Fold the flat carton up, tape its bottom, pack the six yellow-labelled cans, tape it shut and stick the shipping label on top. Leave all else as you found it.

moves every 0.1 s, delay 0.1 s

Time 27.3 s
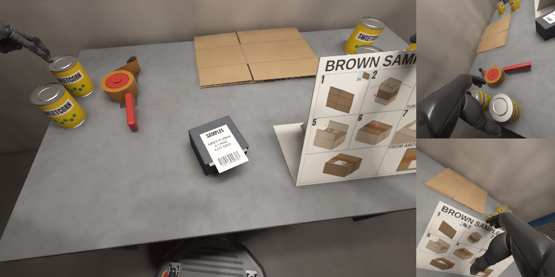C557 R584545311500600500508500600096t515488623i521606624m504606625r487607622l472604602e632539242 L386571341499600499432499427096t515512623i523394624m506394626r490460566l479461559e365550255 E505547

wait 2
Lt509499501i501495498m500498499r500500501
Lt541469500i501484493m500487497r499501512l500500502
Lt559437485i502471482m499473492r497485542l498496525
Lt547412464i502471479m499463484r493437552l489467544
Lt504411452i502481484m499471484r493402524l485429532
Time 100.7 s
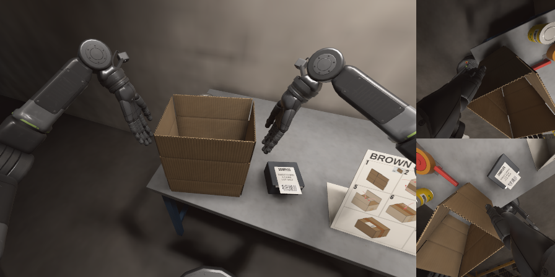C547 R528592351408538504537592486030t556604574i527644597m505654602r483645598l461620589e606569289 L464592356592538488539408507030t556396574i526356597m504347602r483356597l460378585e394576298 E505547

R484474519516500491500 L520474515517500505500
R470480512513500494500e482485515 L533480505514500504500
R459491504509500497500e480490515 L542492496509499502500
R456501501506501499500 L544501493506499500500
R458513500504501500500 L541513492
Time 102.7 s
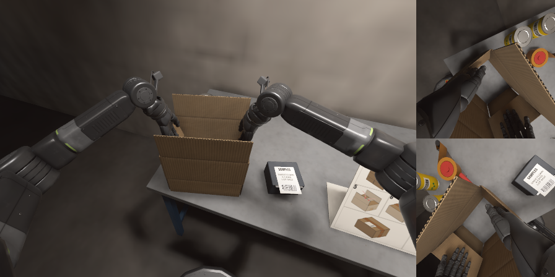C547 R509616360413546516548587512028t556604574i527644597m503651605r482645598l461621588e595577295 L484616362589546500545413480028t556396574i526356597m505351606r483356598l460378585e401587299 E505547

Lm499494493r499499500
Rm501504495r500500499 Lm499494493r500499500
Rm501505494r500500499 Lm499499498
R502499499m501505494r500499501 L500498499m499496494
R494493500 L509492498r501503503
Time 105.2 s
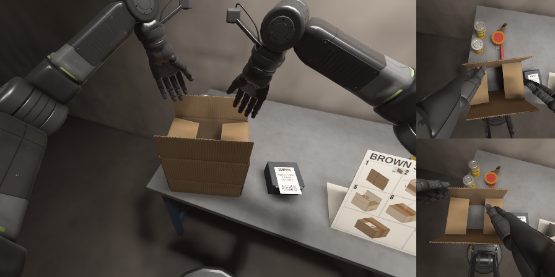C547 R509578340445574462531560573030t556604574i527644597m505654602r482645597l461621588e592552300 L482576358543568441512431429028t556396574i526356597m505350606r483358602l460378585e415555313 E505547

R505501478507473491500 L492498495507530506500e506484501
R505499478508473490500 L493497495507530506500e507484502
R505500478508473490500 L493498495507530506500e504487500
R505500478508472491500 L492497494508531506500e501484499
R505501477508472491500 L492498494507531506500e501488499
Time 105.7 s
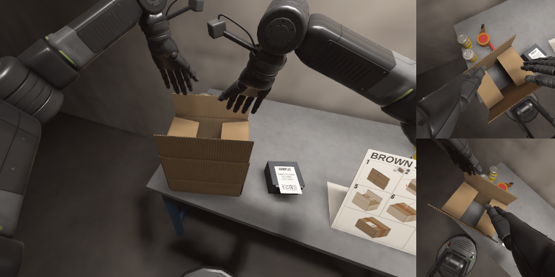C547 R513579329482587455498546589030t556604574i527644597m505654602r482645597l461621588e592549300 L476575356499579438476440424028t556396574i526356597m505350606r483358602l460378585e417546314 E505547

R505503476508472491500 L492499494507530506500e500493499
R500503471510474491500 L499499499505526505500
R486510461512481494500 L514500512502514500500
R473516453514489498500l500499501 L530503525497501496500
R468519454513496502500l499502497 L537504531495492493500
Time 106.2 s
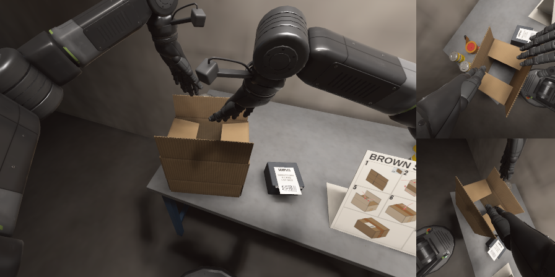C547 R512583315510595469467532589030t556604574i527644597m505654602r482645597l461621588e591549301 L476576358473582450451444433028t556396574i526356597m505350606r483358602l460378585e425544316 E505547

R469518459512501504500 L538503531494487492500
R474514468509503504500 L530503525494487493500
R485507481 L517501513497492496500
R495501493
hold
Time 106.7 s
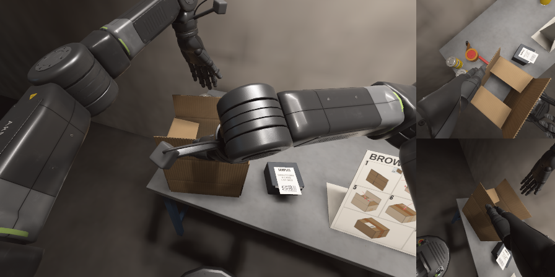C547 R500590301506599484467517593030t556604574i527644597m505654602r482645597l460621588e582549304 L490578369489579440456442431028t556396574i526356597m505350606r483358602l460378585e443543318 E505547

hold
hold
hold
R500518500 L501517497
R501534502 L502533494500501500500
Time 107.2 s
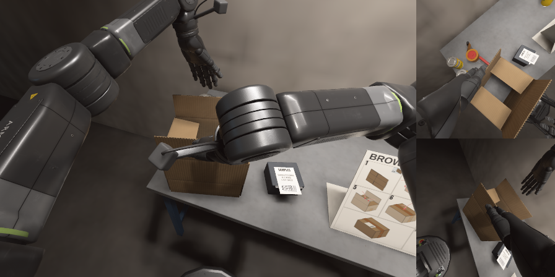C547 R500590301506598484467517593030t556604574i527644597m505654602r482645597l460621588e582551304 L490578369490580441457443431028t556396574i526356597m505350606r483358602l460378585e442544318 E505547

R502533510 L499534486501502500500
R503516520 L497518478502503500500e468514499
R503504522 L494507474504503499500
R503501518 L493505475504503498500
R504499516 L492504478504503497500i501502502m500497496
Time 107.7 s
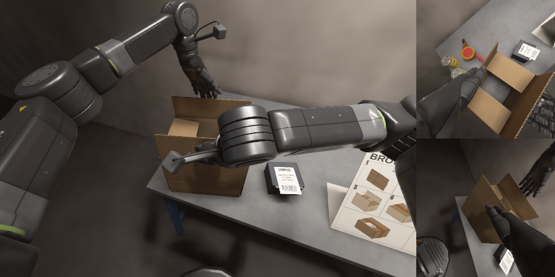C547 R501600308506598483466518592029t556604574i527644597m505653602r483644599l460621588e585557303 L489589362488582444454446430030t556396574i526355595m504349605r483358602l460378585e427552317 E505547

R504500516 L493504480504503497500m500497496
R503500512m498501498r499502497 L496503486i502504504m500497496
Rr498502497 Lm501498496
Rm496503497r498503496 Li502504505m501498496
Rm496502497 Lm501498496
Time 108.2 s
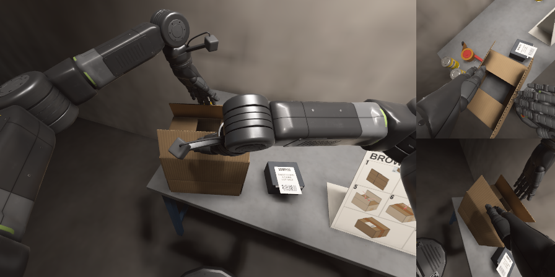C547 R502601313506599484466517592028t556604574i527644597m507651604r484643600l460621588e587557303 L487590356489585449451451428031t556396574i526354593m504347603r483358602l460378585e420554315 E505547

R501499501500502500500m495503496r497503497 Lm501498495
Li502505506
Rm495504496r498503497 Li502506507
Rr499503496 Li501506507r500498497
R502501505r499503496 L498505493501503500500m501501501r500498496
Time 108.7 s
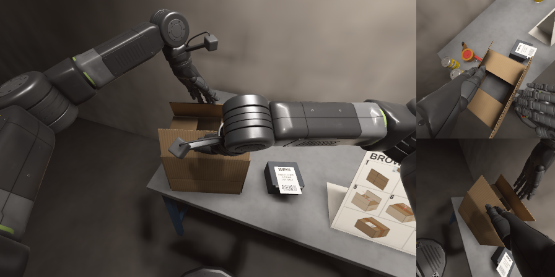C547 R502601313506599484467517593029t556604574i527644597m504652603r482644598l460621588e587557303 L487590356490586449450451428032t556396574i527355594m504345598r482357600l460378585e420554315 E505547

R505505513e504500498 L493512484505505498500i501507508m501502503r500497496
R507509519m497503496 L489520477508507497500m501501502r500497495
R508512520m497503496 L486524476509507497500i499500500r501498496
R508514518r501499501 L486526479510507497500i498496496r500499497e466514483
R509516517r501498503 L486528482510507497500i499496495r500500497
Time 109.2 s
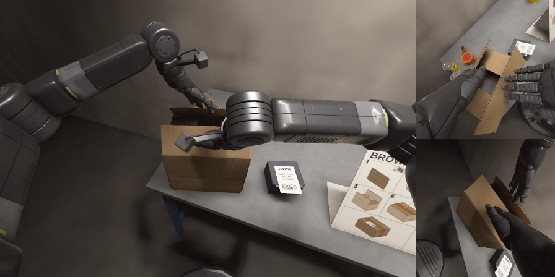C547 R504604320506599485466517593030t556604574i527644597m506654601r481647594l460621588e590558301 L483597350490592462442464427030t556396574i528360601m504342595r483355597l460378585e406560310 E505547

R509518514m494501498 L487530484511507498500i499497497m501504506r500503501
R509520512m493501499r501499502 L487532487511507498500m501505508r500502499
R508520509m492499501 L487533490511507499500m500507510r499499496
R508521508 L488533493510507500500r499500499
R507521505m492497503r500500499l500499501 L489530495509507502500i500501501m499508511r499498498
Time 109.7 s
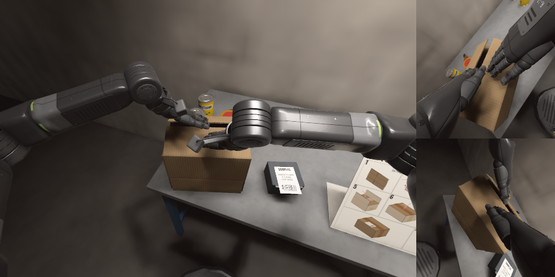C547 R507613326505599485466516593032t556604574i527644597m506658596r482645597l460621588e593564300 L477612345492598484432483428034t556396574i526355595m506340593r482354593l460378585e393568301 E505547

R506522503m492496504l500502497 L491528497507507504500i502503503m498509512r500501504
R504517501r500499500 L493522499505505505500i502502502m497512514r500498500
Lm497514516r500500502
Rm497495506 Li501501501m498513514r501502503
Rm498495506r500499502
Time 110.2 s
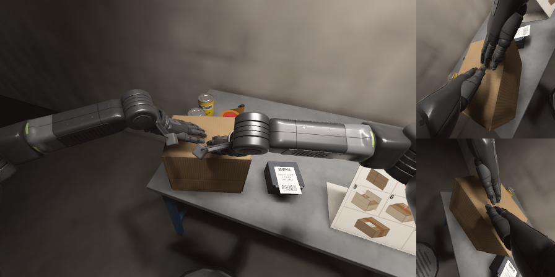C547 R509620328505599486466515593032t556604574i527644597m501658596r483645597l461620588e594567299 L474620344489599495427488433031t556396574i527356597m505345601r482353594l460378585e391571298 E505547

Rm498494507 Li499500500
Rm499494508
Rm499494508r499500500
Rm499493508
R503491498m500491510 L497493500
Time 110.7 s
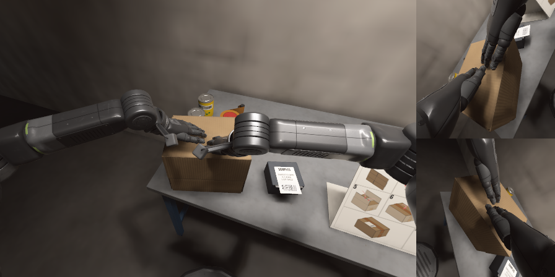C547 R509620328505599486466515593031t556604574i527644597m502657598r483644598l461621588e594567299 L474620344489599496427489433030t556396574i527357597m504346602r483355598l460378585e391571298 E505547

R506472497m500491511 L494473501497498501500
R509455496m500492509e506472500 L492455502m499509508
R510447495m499493507 L491446502497498500500m499505504
R510446495m499494506 L492445501497498500500m500502501e497474502
R509445496m500497503 L493445501498498499500m500498498e500474503
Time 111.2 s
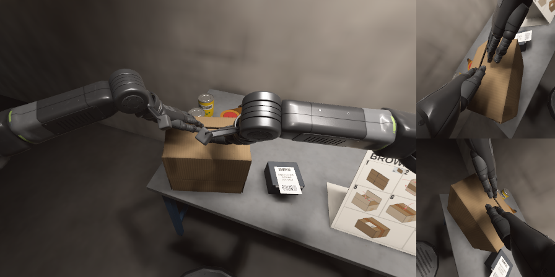C547 R512603326506599485467516593026t556604574i527644597m503646609r482645598l461621588e597556298 L471604344489599492428487432025t556396574i526357597m503356611r483355598l460378585e389563298 E505547

R507457497m501506494 L495456501m501493494
R504476498m502506494 L497476500m501493493
Rm501507493 L499492499499500500500m501494494
Rm501504496
hold
